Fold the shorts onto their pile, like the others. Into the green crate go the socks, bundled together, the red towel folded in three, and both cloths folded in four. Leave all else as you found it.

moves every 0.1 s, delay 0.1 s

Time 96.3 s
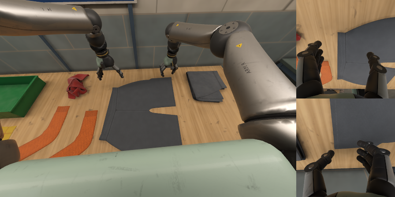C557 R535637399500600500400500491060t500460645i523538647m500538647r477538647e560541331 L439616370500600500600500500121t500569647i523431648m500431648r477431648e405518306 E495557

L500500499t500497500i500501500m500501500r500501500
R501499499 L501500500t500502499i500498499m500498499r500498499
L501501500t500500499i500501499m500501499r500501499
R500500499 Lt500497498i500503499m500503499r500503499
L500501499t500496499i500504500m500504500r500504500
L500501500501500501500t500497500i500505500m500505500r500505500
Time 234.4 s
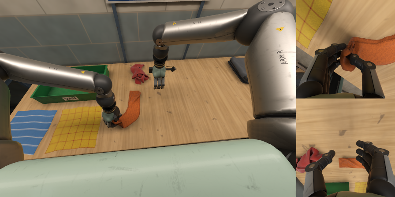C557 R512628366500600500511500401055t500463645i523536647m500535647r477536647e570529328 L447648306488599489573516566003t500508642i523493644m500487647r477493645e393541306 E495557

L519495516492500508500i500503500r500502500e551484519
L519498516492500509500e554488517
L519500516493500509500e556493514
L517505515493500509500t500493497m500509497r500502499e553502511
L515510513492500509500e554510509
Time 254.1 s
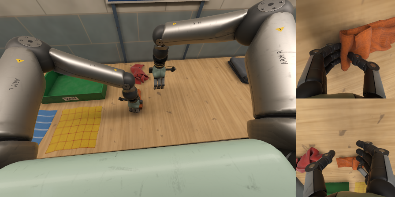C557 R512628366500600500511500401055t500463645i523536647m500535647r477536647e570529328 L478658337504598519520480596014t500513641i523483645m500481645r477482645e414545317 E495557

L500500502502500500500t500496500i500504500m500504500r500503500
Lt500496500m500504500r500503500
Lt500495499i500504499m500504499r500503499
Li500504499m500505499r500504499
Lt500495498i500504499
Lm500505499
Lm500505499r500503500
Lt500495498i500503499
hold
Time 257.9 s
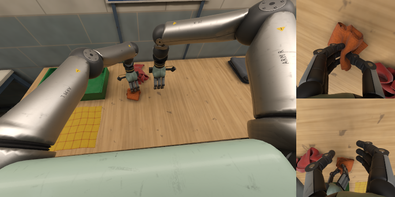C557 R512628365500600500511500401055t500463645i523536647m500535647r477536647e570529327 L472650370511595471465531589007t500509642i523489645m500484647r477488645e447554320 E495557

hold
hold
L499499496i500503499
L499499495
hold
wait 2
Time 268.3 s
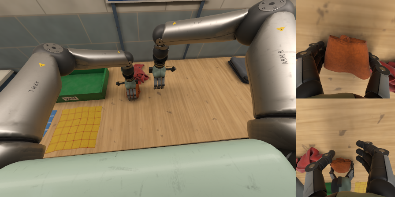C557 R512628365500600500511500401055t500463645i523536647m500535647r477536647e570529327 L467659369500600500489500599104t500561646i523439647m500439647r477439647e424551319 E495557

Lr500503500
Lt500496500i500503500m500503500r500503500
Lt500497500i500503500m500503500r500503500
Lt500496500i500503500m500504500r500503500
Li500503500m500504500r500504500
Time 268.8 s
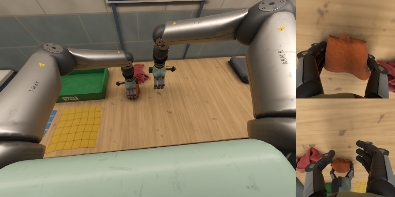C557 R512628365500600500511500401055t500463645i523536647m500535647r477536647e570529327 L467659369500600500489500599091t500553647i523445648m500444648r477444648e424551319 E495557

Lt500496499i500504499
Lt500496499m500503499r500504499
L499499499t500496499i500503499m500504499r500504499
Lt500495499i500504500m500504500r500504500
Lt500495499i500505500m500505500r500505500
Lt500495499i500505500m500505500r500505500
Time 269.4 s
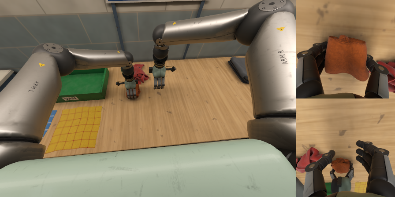C557 R512628365500600500511500401055t500463645i523536647m500535647r477536647e570529327 L467659369500600500489500599079t500547646i523450647m500451647r477450647e424551319 E495557

Lt500495500i500505500m500505500r500505500
Lt500494500i500505500m500505500r500505500
Lt500494500i500505500m500505500r500505500
Lt500492498i500507499m500507499r500507499
Lt500494499i500506499m500506499r500507499
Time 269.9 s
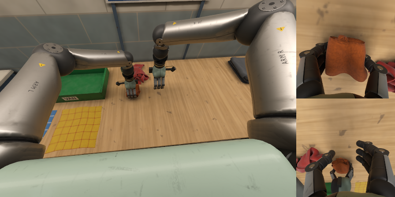C557 R512628365500600500511500401055t500463645i523536647m500535647r477536647e570529327 L467659369500600500489500599065t500540645i523458647m500458647r477457647e424551319 E495557

Lt500497500
Lt500501500i500501500r500502500
Lt500504500i500499500m500499500r500499500
Lt500505500i500497500m500497500r500497500
Lt500505500
hold
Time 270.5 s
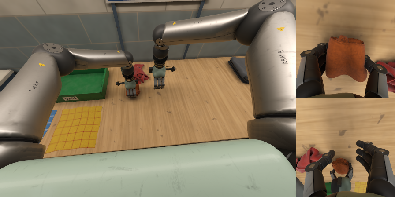C557 R512628365500600500511500401055t500463645i523536647m500535647r477536647e570529327 L467659369500600500489500599059t500539645i523462646m500462646r477462646e424551319 E495557

L499499500t500499500i500501500m500501500r500502500
Lt500495500i500502500m500502500
Lt500491499i500504500m500504500r500504500
Lt500489499i500506500m500506500r500505500
Lt500490499i500506500m500506500r500506500
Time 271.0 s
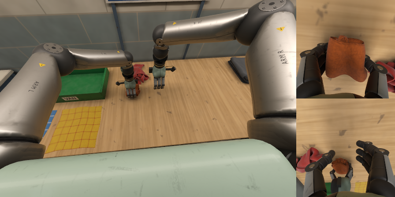C557 R512628365500600500511500401055t500463645i523536647m500535647r477536647e570529327 L467659369500600500489500599058t500538644i523462646m500462646r477462646e424551319 E495557

Lt500492499i500506500m500506500r500506500
Li500505500m500505500r500505500
Lt500497500i500504500m500504500r500504500
hold
Lt500500501r500502500
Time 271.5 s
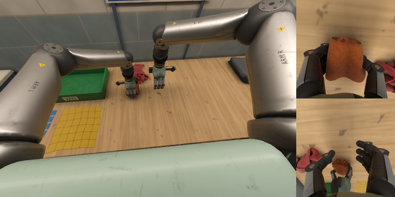C557 R512628365500600500511500401055t500463645i523536647m500535647r477536647e570529327 L467659369500600500489500599041t500528643i523470646m500470646r477469646e424551319 E495557

hold
Li500501500m500501500
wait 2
L500493499t500501500
L500485499
L499476499
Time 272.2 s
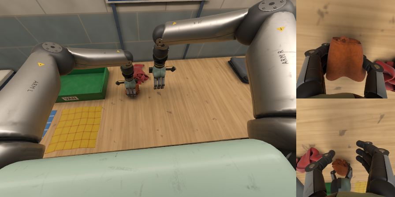C557 R512628365500600500511500401055t500463645i523536647m500535647r477536647e570529327 L467657369500600500489500599040t500529644i523471646m500471646r477471646e424550319 E495557

L498469498
L496465498
L493467499
L490469501
L485470501
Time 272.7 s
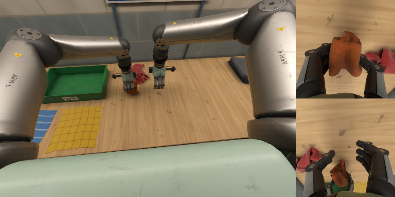C557 R512628365500600500511500401055t500463645i523536647m500535647r477536647e570529327 L464641369500600500489500599040t500529644i523471646m500471646r477471646e420541317 E495557

L481471501e492481495
L479475501
L476478502
L472481501
L470484501
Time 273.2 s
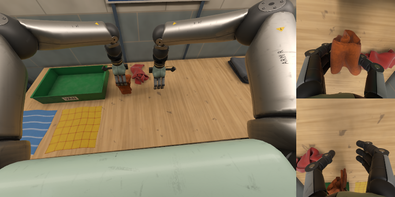C557 R512628365500600500511500401055t500463645i523536647m500535647r477536647e570529327 L453627371500600500489500599040t500529644i523471646m500471646r477471646e412531314 E495557

L469488500
L468490500
L469492500
L477496500
L486498500
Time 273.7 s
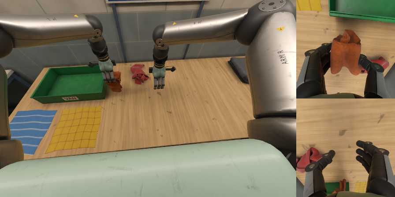C557 R512628365500600500511500401055t500463645i523536647m500535647r477536647e571529327 L436622372500600500489500599040t500529644i523471646m500471646r477471646e403528309 E495557

L493499499
hold
hold
hold
hold
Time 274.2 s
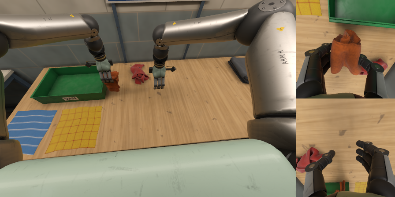C557 R512628365500600500511500401055t500463645i523536647m500535647r477536647e571529327 L433622372500600500489500599040t500529644i523471646m500471646r477471646e401528308 E495557

hold
hold
hold
hold
hold
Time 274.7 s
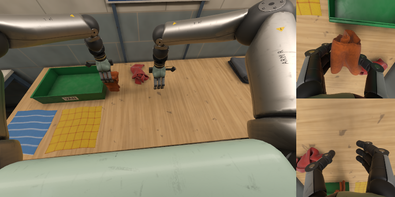C557 R512628365500600500511500401055t500463645i523536647m500535647r477536647e571529327 L433622372500600500489500599040t500529644i523471646m500471646r477471646e401528308 E495557

hold
hold
hold
hold
L499492500
L496485502
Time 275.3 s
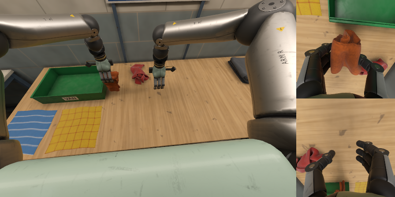C557 R512628365500600500511500401055t500463645i523536647m500535647r477536647e571529327 L433622372500600500489500599040t500529644i523471646m500471646r477471646e401528308 E495557

L492476504
L487472505
L480476506
L473484506
L468491505
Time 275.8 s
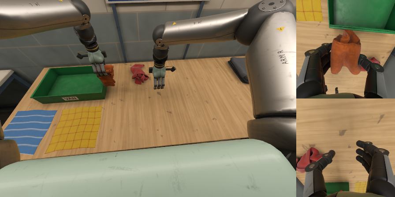C557 R512628365500600500511500401055t500463645i523536647m500535647r477536647e570529327 L425610375500600500489500599040t500529644i523471646m500471646r477471646e401522306 E495557

L466495505
L465498503e499501500
L465498502e499501500
L465498501500500500500e500503502
L465498501
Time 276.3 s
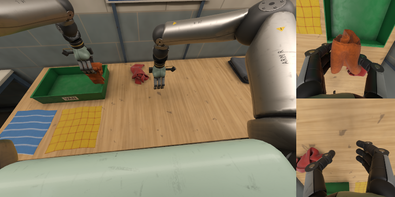C557 R512628365500600500511500401055t500463645i523536647m500535647r477536647e571529327 L406608378500600500489500599040t500529644i523471646m500471646r477471646e398522304 E495557

L466498500
L467499499
L475499499
L485499498
L494499498
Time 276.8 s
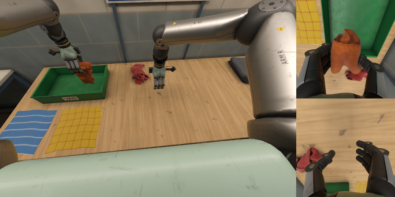C557 R512628365500600500511500401055t500463645i523536647m500535647r477536647e571529327 L390608379500600500489500599040t500529644i523471646m500471646r477471646e397523304 E495557

hold
hold
hold
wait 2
L502499498
hold
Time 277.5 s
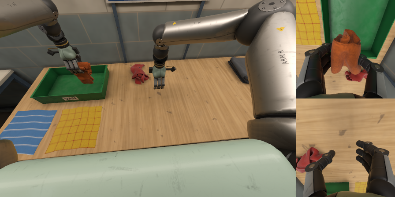C557 R512628365500600500511500401055t500463645i523536647m500535647r477536647e571529327 L389608378500600500489500599040t500529644i523471646m500471646r477471646e396524304 E495557

hold
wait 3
B506500500
B515500500
L501500500 B525500500
B534500500
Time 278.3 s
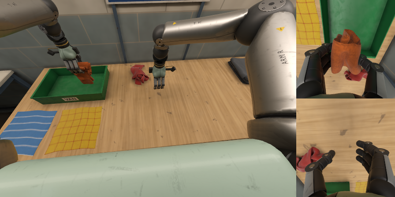C557 R512628366500600501511501401055t500463645i523536647m500535647r477536647e570529329 L389607379500600501489499599040t500529644i523471646m500471646r477471646e396524306 E495557

B541500501
B543500501
B543500500
B540500500
B535500501
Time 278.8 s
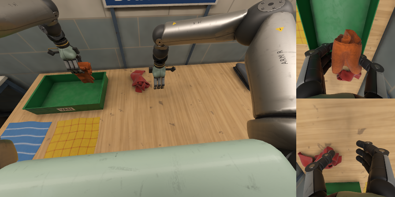C557 R512629365500600500511500401055t500463645i523536647m500535647r477536647e571529326 L389609378500600500489500599040t500529644i523471646m500471646r477471646e396524303 E495557

B527500501
B517500500
B508500500
hold
hold
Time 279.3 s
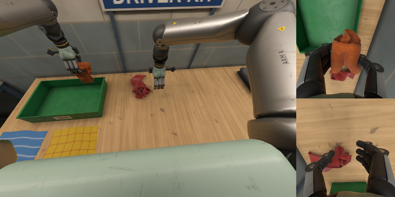C557 R512628364500600500511500401055t500463645i523536647m500535647r477536647e571528326 L389608377500600500489500599040t500529644i523471646m500471646r477471646e396523302 E495557

hold
hold
hold
hold
hold
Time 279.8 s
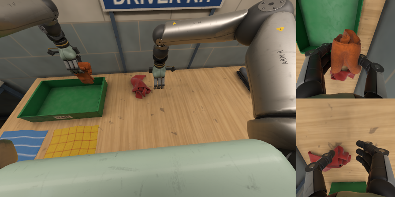C557 R512628365500600500511500401055t500463645i523536647m500535647r477536647e571529327 L389608378500600500489500599040t500529644i523471646m500471646r477471646e396524304 E495557

hold
hold
hold
hold
hold
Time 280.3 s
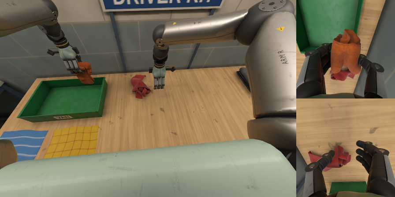C557 R512628365500600500511500401055t500463645i523536647m500535647r477536647e571529327 L389608378500600500489500599040t500529644i523471646m500471646r477471646e396523304 E495557

hold
hold
hold
L500503500
L499508501
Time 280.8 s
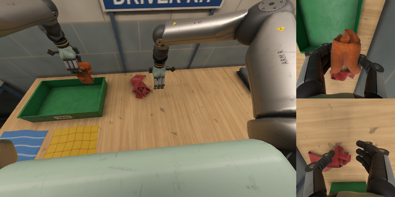C557 R512628365500600500511500401055t500463645i523536647m500535647r477536647e571529327 L389608378500600500489500599040t500529644i523471646m500471646r477471646e396524304 E495557

L498514503
L497517504
L497520503
L498520502
L499521501
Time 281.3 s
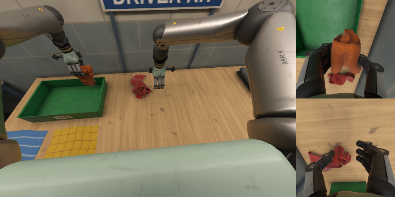C557 R512628365500600500511500401055t500463645i523536647m500535647r477536647e571529327 L387618381500600500489500599040t500529644i523471646m500471646r477471646e398529306 E495557

L500521499
L500521498
L500521497
L501519496501500500500
L502519492e494515499
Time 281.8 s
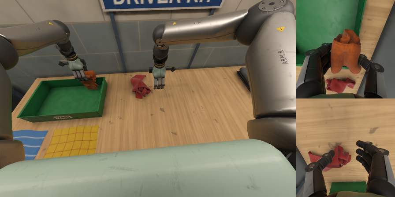C557 R512628365500600500511500401055t500463645i523536647m500535647r477536647e571529327 L386630381500600500489500599040t500529644i523471646m500471646r477471646e397536308 E495557

L502517487
L502515482
L502512481
L503512481
L503512481
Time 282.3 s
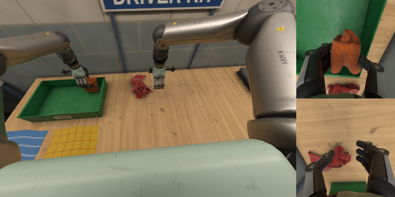C557 R512628365500600500511500401055t500463645i523536647m500535647r477536647e571529327 L387639374500600501489499599040t500529644i523471646m500471646r477471646e389540303 E495557

R501500499 L503513481
L503512481
L502512481
L502512481
L503514483
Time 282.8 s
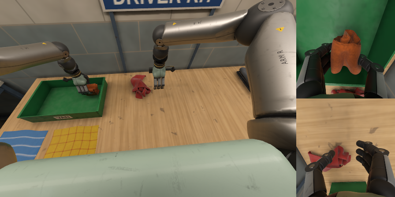C557 R512628365500600500511500401055t500463645i523536647m500535647r477536647e571529327 L388646364500600501489499599040t500529644i523471646m500471646r477471646e380542296 E495557

L502516489
L502517495500501500500
L501513500
L501506504
hold
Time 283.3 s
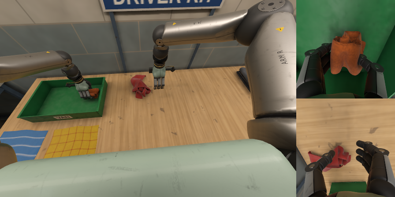C557 R512628365500600500511500401055t500463645i523536647m500535647r477536647e571529327 L389655361500600501490499599040t500529644i523471646m500471646r477471646e378546295 E495557

hold
L500499499
hold
hold
hold
hold
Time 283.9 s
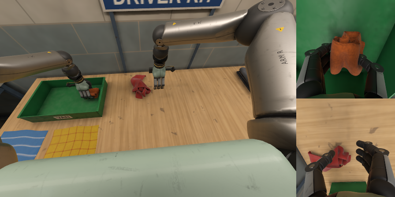C557 R512628365500600500511500401055t500463645i523536647m500535647r477536647e571529327 L388655362500600501490499599040t500529644i523471646m500471646r477471646e379547296 E495557

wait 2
L501498499i500499500m500499500
Lt500502500r500499500
L501498499t500506500i500495500m500495500r500495500
L501498499t500503500i500498500m500498500r500498500
L501497499t500506500i500496500m500496500r500496500
Li500498500m500498500r500498500
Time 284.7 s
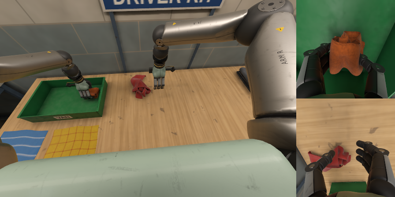C557 R512628365500600500511500401055t500463645i523536647m500535647r477536647e571529327 L388654362500600501490499599046t500532644i523468646m500468646r477468646e379546296 E495557

Lt500507500i500495500m500495500r500495500
L501498499t500508500i500493500m500493500r500493500
Li500493500m500493500r500493500
hold
hold
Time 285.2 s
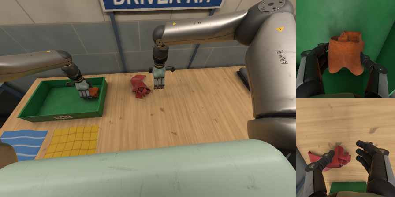C557 R512628365500600500511500401055t500463645i523536647m500535647r477536647e571529327 L388654362500600501490499599061t500540644i523461646m500461646r477461646e379546296 E495557

hold
Lt500504500i500497500m500497500r500497500
L501498498
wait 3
Li500499500m500499500r500499500
Lt500503500i500497500m500497500r500497500
L501498499
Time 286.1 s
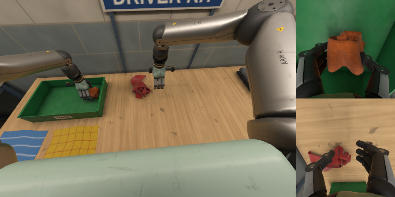C557 R512628365500600500511500401055t500463645i523536647m500535647r477536647e571529327 L388654362500600501490499599073t500546644i523455646m500456646r477455646e379546295 E495557

hold
hold
hold
Li500499500m500499500r500499500
Lt500503500i500497500m500497500r500497500
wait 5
L501498499t500503500i500497500m500497500r500497500
hold
hold
hold
hold
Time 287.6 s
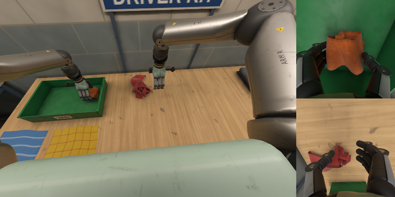C557 R512628365500600500511500401055t500463645i523536647m500535647r477536647e571529327 L388653362500600501490499599085t500552644i523449646m500449646r477449646e379546295 E495557

hold
hold
hold
hold
hold
hold
hold
hold
hold
hold
hold
hold
hold
hold
hold
hold
hold
hold
hold
hold
hold
hold
hold
hold
hold
hold
hold
hold
hold
hold
hold
hold
hold
hold
hold
hold
hold
hold
hold
hold
hold
hold
hold
hold
hold
Lt500503500i500497500m500497500r500497500
L501498499
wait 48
Lt500503500i500497500m500497500r500497500
hold
hold
hold
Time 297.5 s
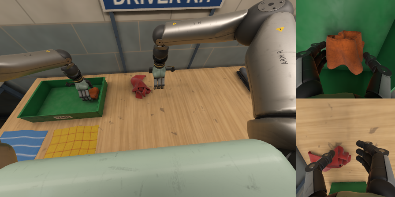C557 R512628365500600500511500401055t500463645i523536647m500535647r477536647e571529327 L388653362500600501490499599095t500557645i523445646m500445646r477444646e379546295 E495557

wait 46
L501498499t500503500i500497500m500497500r500497500
hold
hold
hold
hold
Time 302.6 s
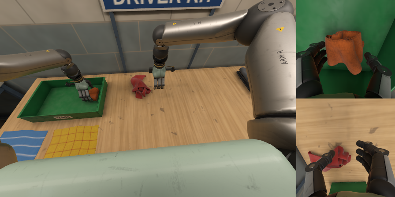C557 R512628365500600500511500401055t500463645i523536647m500535647r477536647e571529327 L388653362500600501490499599101t500560645i523441646m500441646r477441647e379546295 E495557

hold
hold
hold
Lt500503500i500497500m500497500r500497500
hold
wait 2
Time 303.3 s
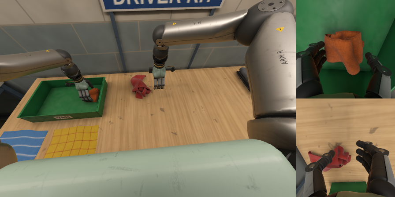C557 R512628365500600500511500401055t500463645i523536647m500535647r477536647e571529327 L388653362500600501490499599106t500563645i523439646m500439646r477439647e379546295 E495557

hold
hold
Lt500503500i500497500m500497500r500497500
hold
L501498499
hold
hold
hold
Lt500502500i500497500m500497500r500497500
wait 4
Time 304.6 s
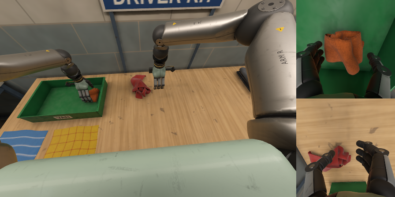C557 R512628365500600500511500401055t500463645i523536647m500535647r477536647e571529327 L388653362500600501490499599118t500569644i523433646m500433646r477433647e379546295 E495557

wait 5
L501498499
hold
hold
hold
L501493499t500501500i500499500m500499500
L501486499
L501477499t500502500i500498500m500498500r500498500
L501470499i500499500m500499500
L501467499r500499500
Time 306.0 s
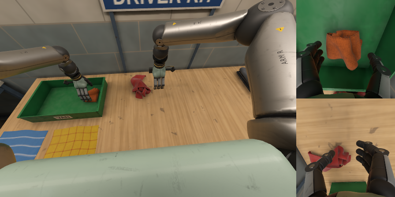C557 R512628365500600500511500401055t500463645i523536647m500535647r477536647e571529327 L388647362500600501490499599121t500570644i523432646m500432646r477432647e378543294 E495557

L502468499
L503468499
L504469499
L504476499
L503485499
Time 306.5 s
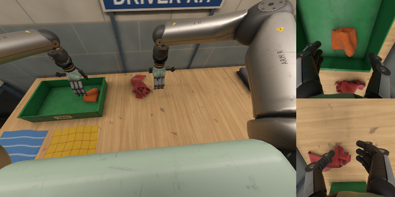C557 R512628365500600500511500401055t500463645i523536647m500535647r477536647e571529327 L389630362500600501490499599122t500571644i523431646m500431646r477431646e377535292 E495557

L502492499
hold
hold
L510496500t500499500i500501500m500501500r500501500e508496507
L521493501t500497500i500503500m500503500r500502500
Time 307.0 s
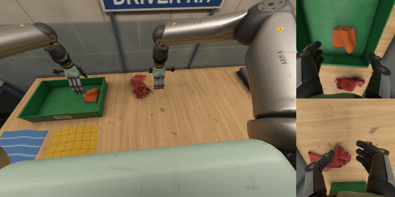C557 R512628365500600500511500401055t500463645i523536647m500535647r477536647e571529327 L390626362500600501490499599122t500571644i523431646m500431646r477431646e377533291 E495557

L535490504t500497501i500501500m500501500r500501500
L546489506t500494502i500503501m500503501r500502501
L551490506t500498500i500503500m500503500r500503500
L550493506t500497500i500505500m500505500r500505500e527493520
L550497506t500498500i500504500m500504500e529494520
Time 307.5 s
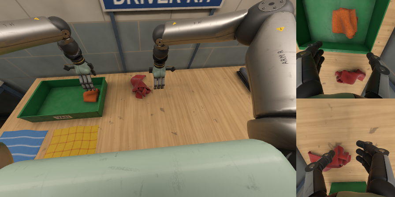C557 R512628365500600500511500401055t500463645i523536647m500535647r477536647e571529327 L409622365500600501490499599114t500566645i523435647m500435647r477434647e384530297 E495557

L550498506t500497500i500505500m500505500r500504500e530498520
L551500506i500505500m500505500r500504500e532500520
L550500506t500496500i500505500m500505500r500504500e536496519
L550501506i500505500m500505500r500504500e538496518
L549501507t500496500i500505500m500505500r500504500
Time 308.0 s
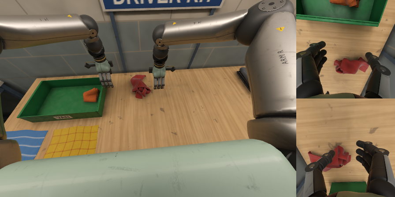C557 R512628365500600500511500401055t500463645i523536647m500535647r477536647e571529327 L437622369500600500490500599103t500563645i523442647m500442647r477441647e401527307 E495557

L550503507t500493500i500505500m500505500r500505500
L547503506t500497499i500504500m500504500r500505500
L537503504t500497499i500503500m500503500r500505500
L522502502t500497500
L509500500501500500500t500496500
